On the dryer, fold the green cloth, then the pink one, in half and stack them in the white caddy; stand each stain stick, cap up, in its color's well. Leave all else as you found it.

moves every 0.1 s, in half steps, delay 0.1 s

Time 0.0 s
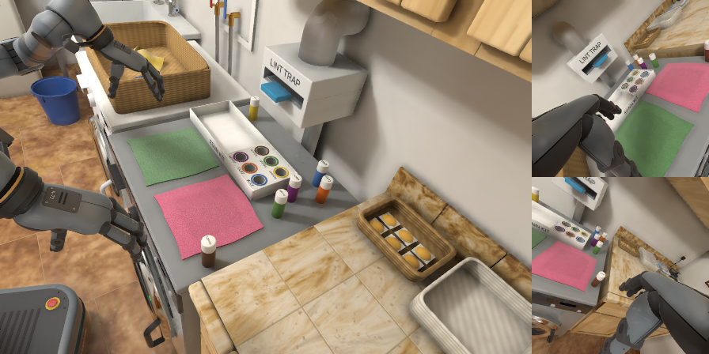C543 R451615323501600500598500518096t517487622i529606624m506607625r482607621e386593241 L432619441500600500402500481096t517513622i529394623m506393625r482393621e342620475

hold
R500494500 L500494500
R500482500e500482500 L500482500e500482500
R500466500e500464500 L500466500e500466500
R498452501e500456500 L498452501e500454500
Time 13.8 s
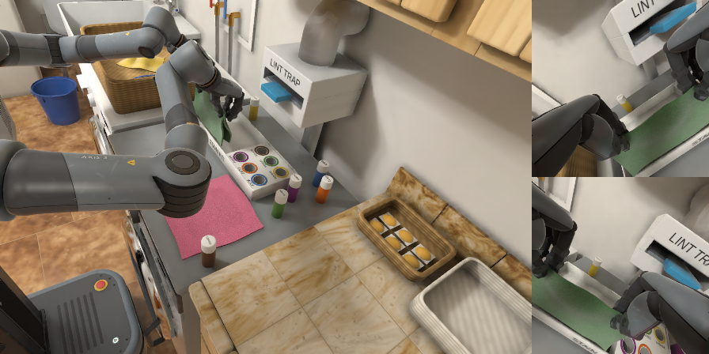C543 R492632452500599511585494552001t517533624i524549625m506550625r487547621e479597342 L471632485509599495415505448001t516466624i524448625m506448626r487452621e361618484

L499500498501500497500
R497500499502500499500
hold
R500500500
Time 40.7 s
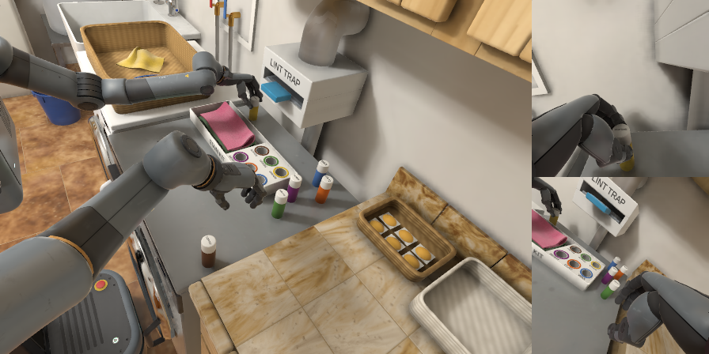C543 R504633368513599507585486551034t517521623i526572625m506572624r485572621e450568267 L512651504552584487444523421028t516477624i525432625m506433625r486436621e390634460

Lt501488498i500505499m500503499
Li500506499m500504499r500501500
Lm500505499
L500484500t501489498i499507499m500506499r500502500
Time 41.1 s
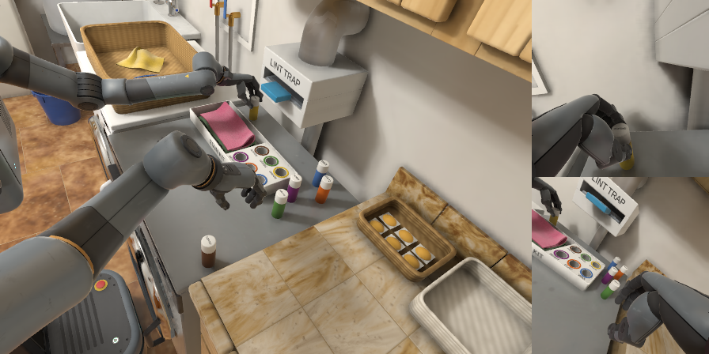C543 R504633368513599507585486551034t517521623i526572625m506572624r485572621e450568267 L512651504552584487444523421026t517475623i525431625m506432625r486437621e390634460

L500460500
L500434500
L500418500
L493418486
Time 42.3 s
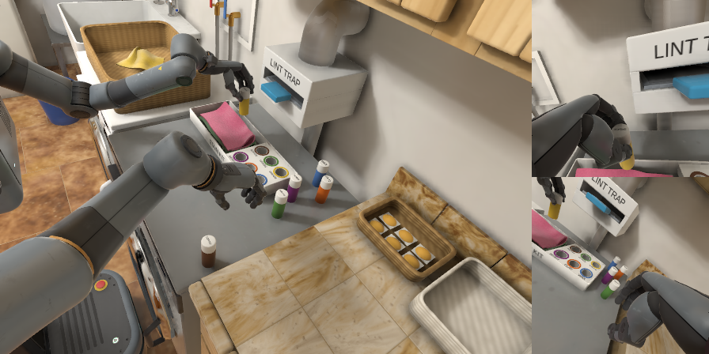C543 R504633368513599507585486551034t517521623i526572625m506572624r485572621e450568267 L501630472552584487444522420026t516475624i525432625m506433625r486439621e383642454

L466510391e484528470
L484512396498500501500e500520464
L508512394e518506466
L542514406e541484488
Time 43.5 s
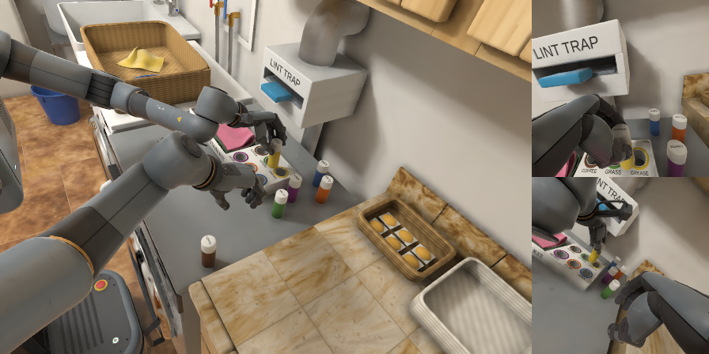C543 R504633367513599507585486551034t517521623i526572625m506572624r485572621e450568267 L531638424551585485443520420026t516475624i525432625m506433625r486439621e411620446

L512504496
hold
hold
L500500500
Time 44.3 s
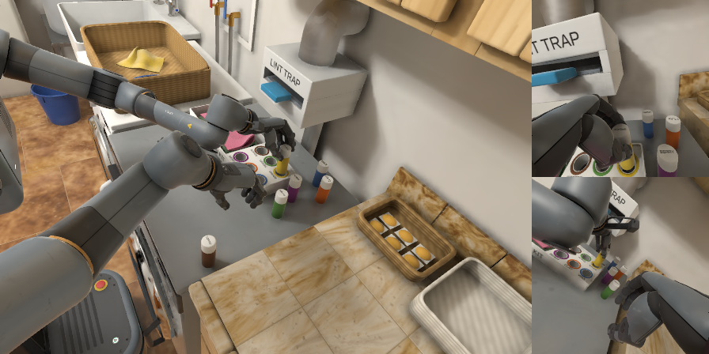C543 R504633368513599507585486551034t517521623i526572625m506572624r485572621e450568267 L534640423550586487443521421026t516475624i525432625m506433625r486439621e413620443

L500526500
L500532500
L500532500
L497526499
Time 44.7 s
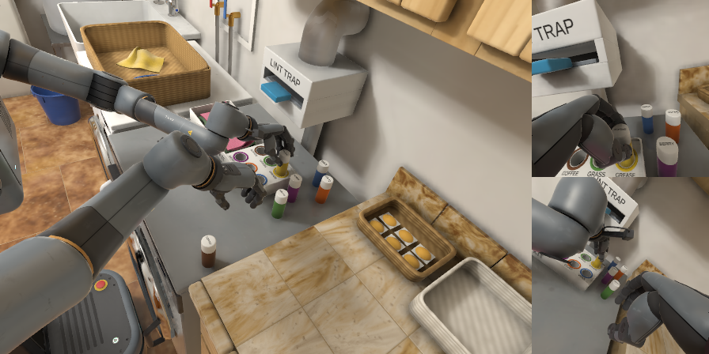C543 R504633368513599507585486551034t517521623i526572625m506572624r485572621e450568267 L534646423550586487443521421026t516475624i525432625m506433625r486439621e412622442

L499518498
L500512500
hold
hold
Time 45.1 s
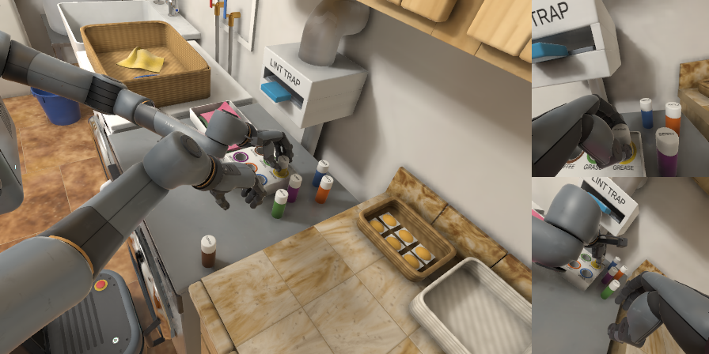C543 R504633368513599507585486551034t517521623i526572625m506572624r485572621e450568267 L534650423550586487443522421026t516475624i525432625m506433625r486439621e412623442

hold
Rt500495500i500505500m500505500r500505500 L498500501t501494499i500503499m500502499
Lt500501500i500501500m500501500
Li500499500m500499500r500499500
Lt500501500i500498500m500498500r500498500
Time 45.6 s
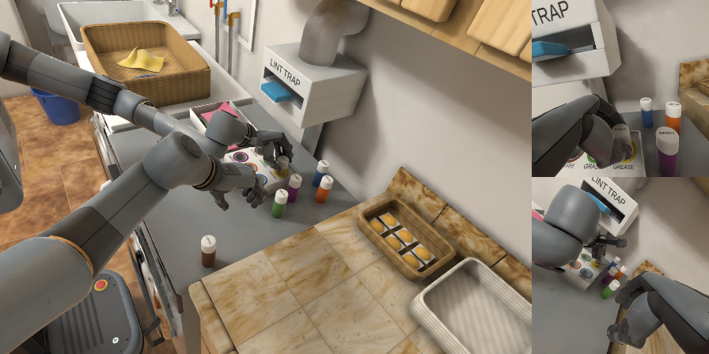C543 R504633368513599507585486551042t517518623i526576625m506576624r485576621e450568267 L534650423550585487443521421028t516477624i525432625m506433625r486439621e412623442

Lt500502500i500497500m500497500r500497500
Lt500503500i500497500m500497500r500496500
Lt500508500i501493500m500492500r499490500
L500500500t500506500r499489500
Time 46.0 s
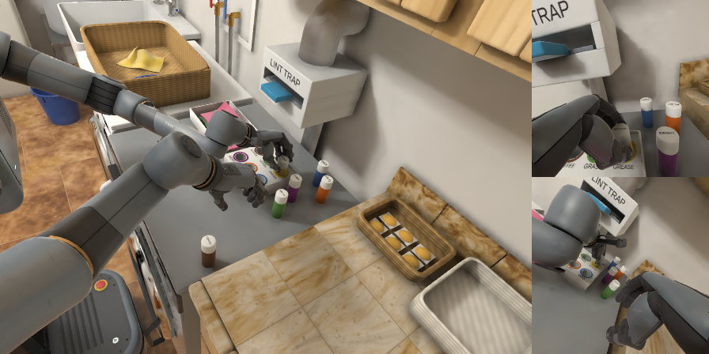C543 R504633368513599507585486551043t517517623i526577625m506577624r485577621e450568267 L534650423550586487443521421034t516479624i526428625m506429625r486435621e412623442

Lr499489500
Lt500501500
hold
Lm500500499
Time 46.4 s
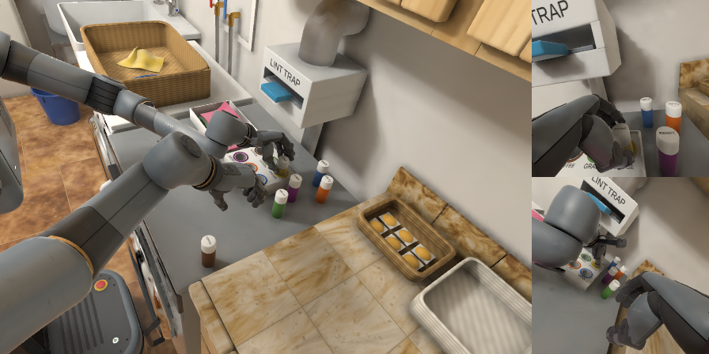C543 R504633368513599507585486551043t517517623i526577625m506577624r485577621e450568267 L534650423550586487443521421045t516484624i526423625m506423625r485423621e412623442

R511502508501500497500 L498488501
R529504521503500494500 L496468502501500502500
R552508536509500486500 L480458513502504504500e491490531
R573512550512500480500 L450460530505510506500
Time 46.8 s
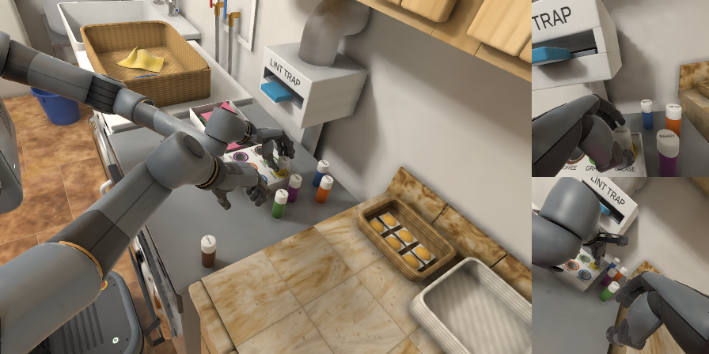C543 R508633371516598509584482551043t517517623i526577625m506577624r485577621e455579268 L533645423550586487442521421045t516484624i526423625m506423624r485423621e411622445

R583514561513500477500 L428472548508514507500
R585514564513498477500 L417484557509516509500
R575512558511498478500 L410490558509516509500e432512578
R558510542510500484500 L411492555510516511500e429504575
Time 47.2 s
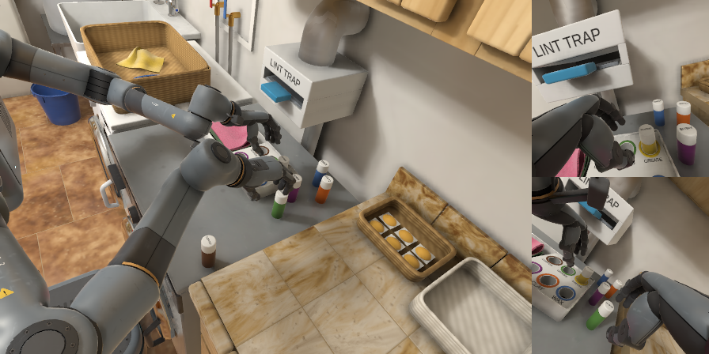C543 R526636384530594518580465549043t517517623i526577625m506577624r485577621e464600278 L518640433544589487434523429045t516484624i526423625m506423624r485423621e398625461

R535506525506500490500 L412492552510516511500e427500567
R514500509503500494500 L412490552510516511500e422496563
R501498502 L411490555510516511500e418490558
L411492555510516511500e413486554
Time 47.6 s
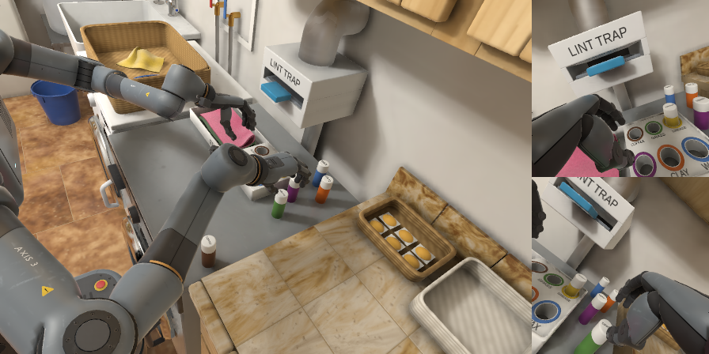C543 R533637389536591521577458548043t517517623i526577625m506577624r485577621e465605281 L499638444536593490424523439045t516484624i526423625m506423624r485423621e381624474

L411492555510516511500e409478551
L413492554510516511500e407474546
L412492557509516509500e402464542
L411492555509516509500
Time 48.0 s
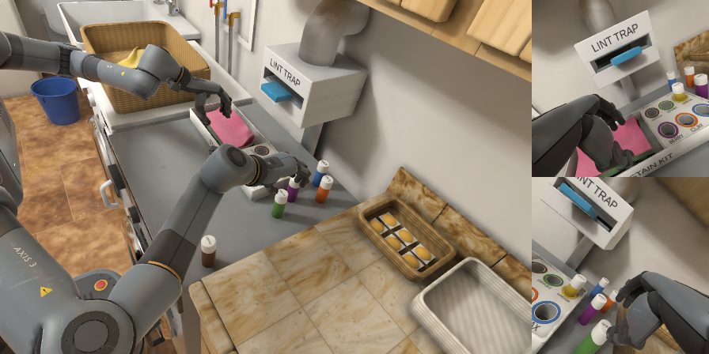C543 R533637389536591522577458548043t517517623i526577625m506577624r485577621e465605281 L479636455529595493416522450045t516484624i526423625m506423624r485423621e361619484

L411492555510516511500
L411492555510516511500
L413492554510516511500
L413492554509516509500
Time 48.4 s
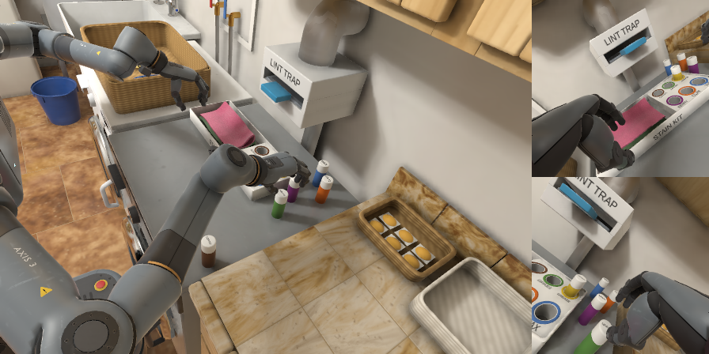C543 R533637389536591522577458548043t517517623i526577625m506577624r485577621e465605281 L460635467522598497410519462045t516484624i526423625m506423624r485423621e339606488

L415492553509516509500e399390491
L417492552509514509500e406364479
L429492546508512507500e429360467
L450494530505510506500e457398468
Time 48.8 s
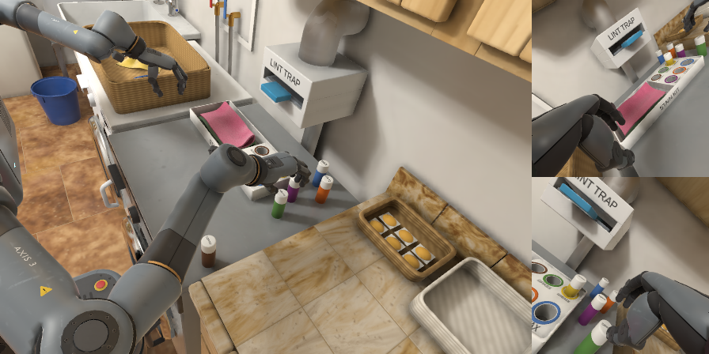C543 R533637389536591522577458548043t517517623i526577625m506577624r485577621e465605281 L441633478516599501405516473045t516484624i526423625m506423624r485423621e319580483

L466496517505506506500e476458479
L481498512e484496490
hold
L499500503500500500500
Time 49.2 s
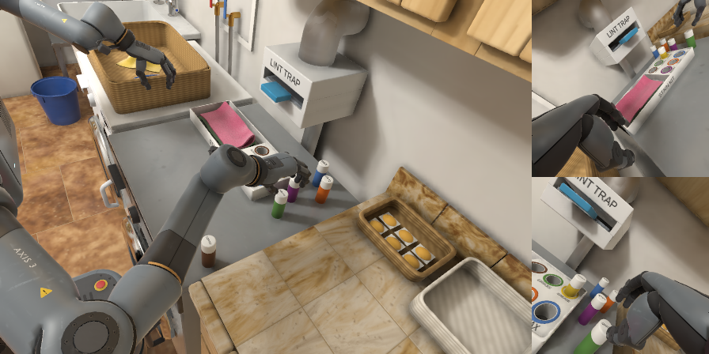C543 R533637388536591522577458548043t517517623i526577625m506577624r485577621e465605281 L435632481513599504403514478045t516484624i526423625m506423624r485423621e316575480

hold
R500504500
R502516499
R502532499
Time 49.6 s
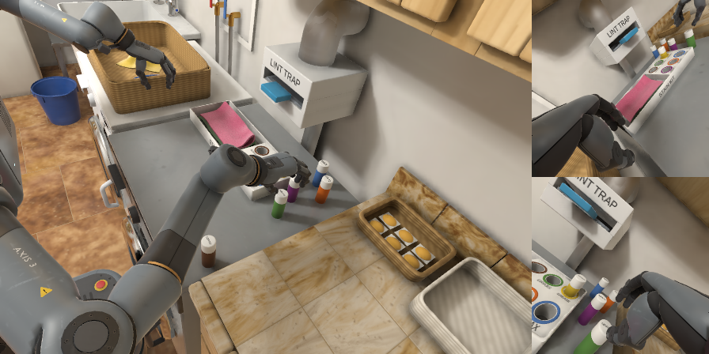C543 R533638389537591522577458548043t517517623i526577625m506577624r485577621e465605281 L435632481513599504403514478045t516484624i526423625m506423624r485423621e316575480

R500550500
R500556500
R500552500
R500538500
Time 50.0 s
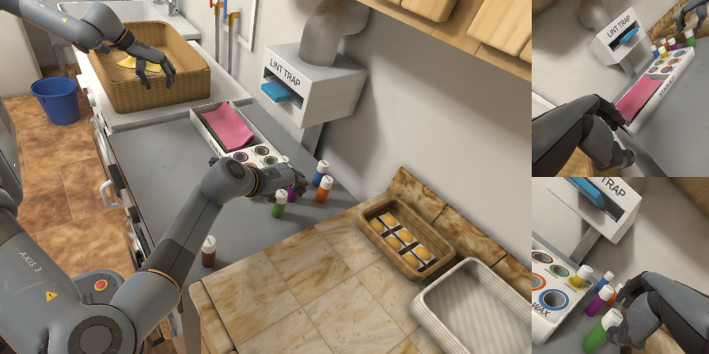C543 R533648388536591521577458548043t517517623i526577625m506577624r485577621e463612282 L435632482513599504403514478045t516484624i526423625m506423624r485423621e316575480

R500520500
R500506500
hold
hold
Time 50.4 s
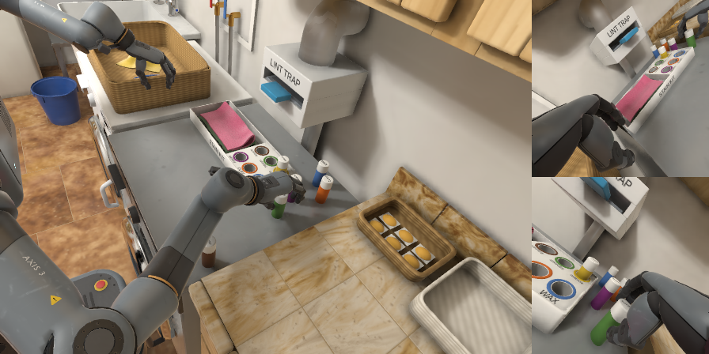C543 R533652389536591522577458548043t517517623i526577625m506577624r485577621e463614283 L435632482513599504403514478045t516484624i526423625m506423624r485423621e316575480

Rt500504500i500497500m500498500r500497500
Rt500509500i499492500m500492500r501492500
Rt500513500i499489500m500489500r501488500
Rt500511500i499488500m500488500r501488500
Rt501500500i500499500m500501500r500496500
Rt502505498i500498498
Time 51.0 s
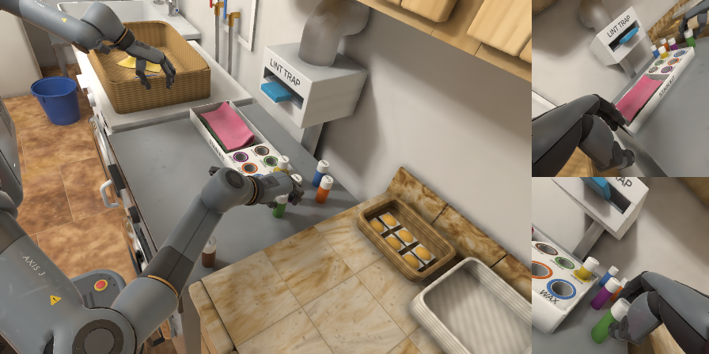C543 R533652389537591522577458548029t516523624i526569625m506567625r486564621e463614283 L435632482513599504403514478045t516484624i526423625m506423624r485423621e316575480

Rt502511497i500497498m500502499
Ri500495498m500499499
Rt501511498i499492499m500497499r500499500
hold
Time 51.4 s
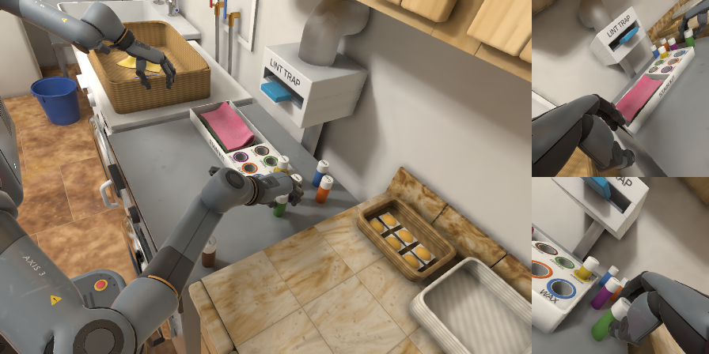C543 R533652389536591521577458548028t517525623i526571624m506570624r486566621e463614283 L435632482513599504403513478045t516484624i526423625m506423624r485423621e316575480

R500494500
R500474500i499491499m500497500r500498500
R499450503t501511498
R490436521500498500500e519466506
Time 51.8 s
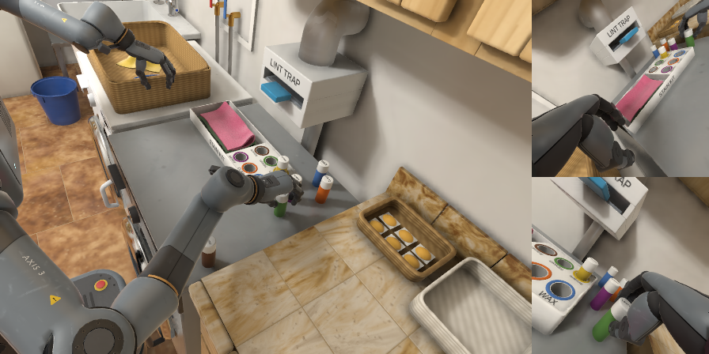C543 R533649388536591521577458548028t516525623i526570625m506568624r486564621e464611282 L435632482513599504403513478045t516484624i526423625m506423624r485423621e316575480

R481436546499496503500
R469458575497492504500
R461486594497490504500
R462500605497490504500
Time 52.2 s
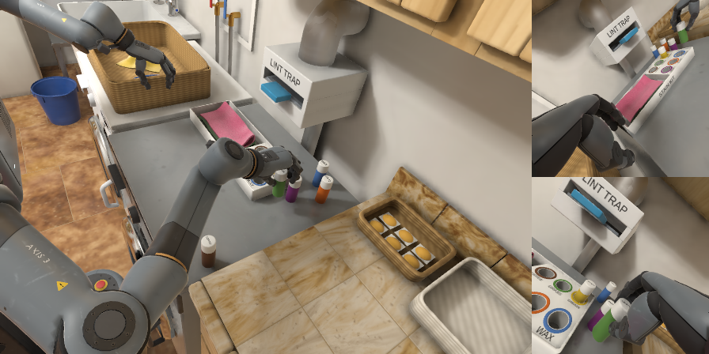C543 R528638400534591522576460551027t516525624i526569625m506568624r486563621e470611292 L435632481513599504403514478045t516484624i526423625m506423624r485423621e316575480

R470502608497490504500e530522588
R493500605499490503500e527510592
R516500597498492501500e523506592
R528506576t502512497e514504576
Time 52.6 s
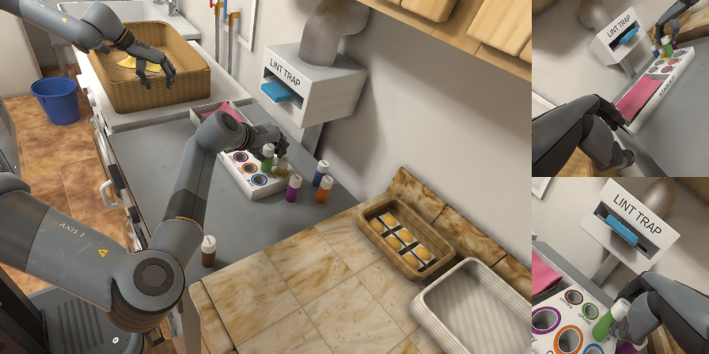C543 R524639423530593523573462557027t516525624i526569625m506568624r486563621e476614312 L435632482513599504403514478045t516484624i526423625m506423624r485423621e316575480

R529510548501498502500
R517506520
R506500503502500499500
hold
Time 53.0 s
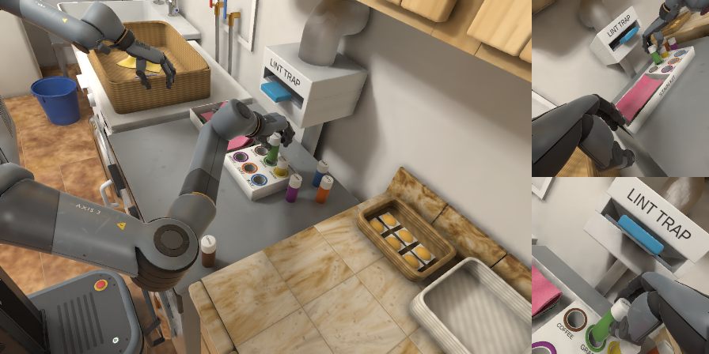C543 R528640433529593523572463559027t516525623i526569625m506568624r486563621e477614319 L435632482513599504403513478045t516484624i526423625m506423624r485423621e316575480

hold
hold
hold
R500502496499500503500
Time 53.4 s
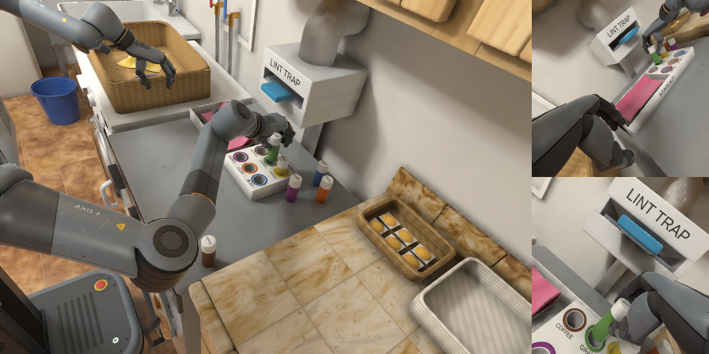C543 R529640433529593523572463558027t516525623i526569625m506568624r486563621e476614319 L435632482513599504403513478045t516484624i526423625m506423624r485423621e316575480

R500504496501500506500
R499510498
R499518498
R500528500
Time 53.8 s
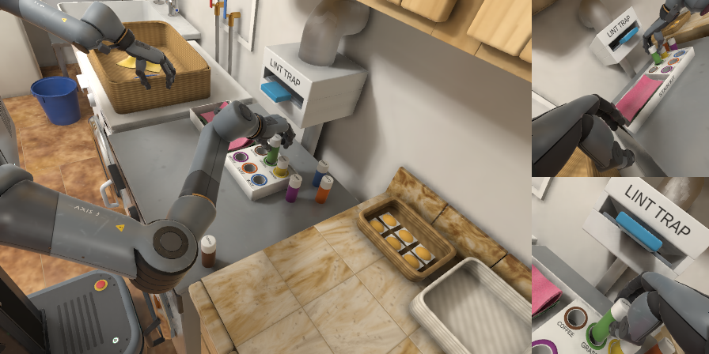C543 R528642432527594523573465558027t516525623i526569625m506568624r486563621e476615318 L435632482513599504403514478045t516484624i526423625m506423624r485423621e316575480

R500534500
R500532500
R498524501
R498518501
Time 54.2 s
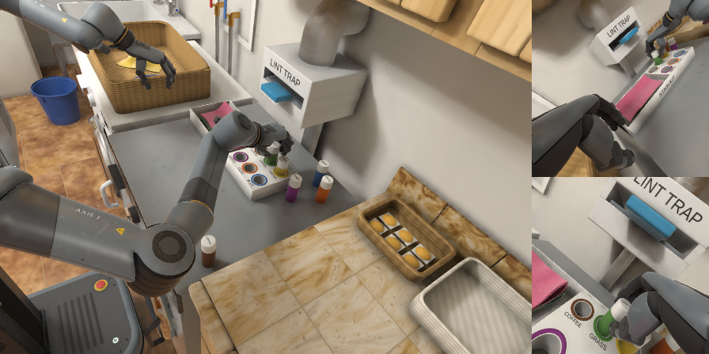C543 R529648432527594523573465558027t516525623i526569625m506568624r486563621e475618319 L435632482513599504403513478045t516484624i526423625m506423624r485423621e316575480

R499512498
R499506498
hold
R500500500
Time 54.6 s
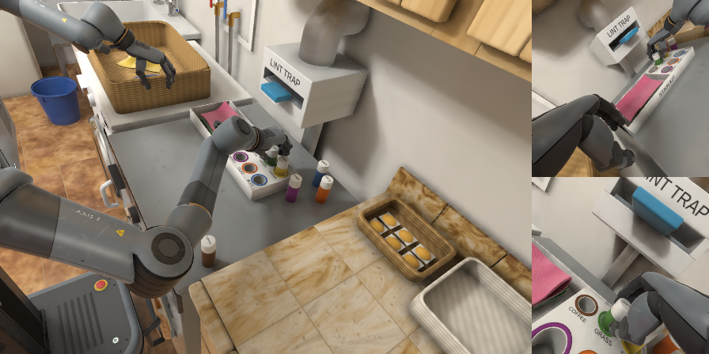C543 R528651432527594523573465558027t516525623i526569625m506568624r486563621e474619319 L435632482513599504403514478045t516484624i526423625m506423624r485423621e316575480

hold
Rt502509498i500494498
Rt501503500i500498500m500499500
Rt500499500i500501500m500501500r500501500
Rt500499500i500501500m500502500r500502500
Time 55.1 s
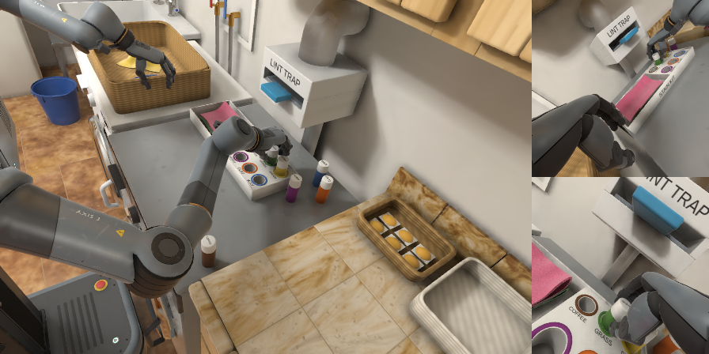C543 R528651432527594523573465558030t516524624i526571625m506569625r486564621e474619319 L435632482513599504403514478045t516484624i526423625m506423624r485423621e316575480

Rt500498500i500502500m500502500r500503500
Rt500498500i500502500m500503500r500503500
Rt500495500i501505500m500506500r499507500
Rt500494500i501506500m500506500r499511500
Ri500504500m500505500
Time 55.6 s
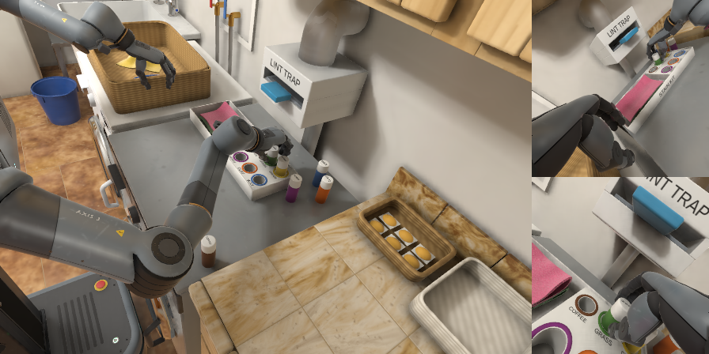C543 R528651432527594523573465558037t516520624i526575625m506574625r485569621e474619319 L435632482513599504403514478045t516484624i526423625m506423624r485423621e316575480

hold
hold
Rt501499500
R500496500i500500499
R501478497498500501500
